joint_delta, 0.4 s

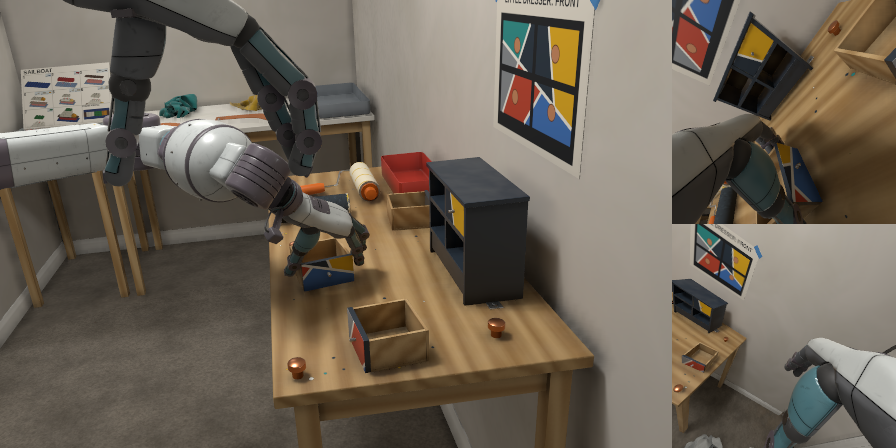R joints 148 57 -72 111 84 -97 52, 687 -249 414, 0 0 -100, 100 0 0, 119, tips 21 -14 152, 30 130 154, 6 130 155. L joints 117 50 -84 108 40 -96 57, 799 302 44, -8 42 -91, -98 -19 0, 114, tips 21 9 153, 30 -125 155, 6 -125 155. Torso joints 276. Base. Camera 749 -716 536, 7 92 -38, 99 -10 -7

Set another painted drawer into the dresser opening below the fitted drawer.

Rt500500500 L500500500500500500500483t500490500i500510500m500511500 B500500500
